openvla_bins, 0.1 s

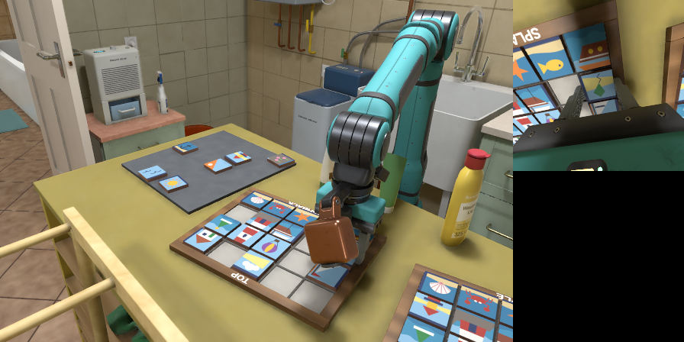R 163 147 744, 0 88 48, 81 28 -52, 54. Camera 507, 1 -88 -47

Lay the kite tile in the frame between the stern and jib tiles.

128 129 128 128 128 128 107
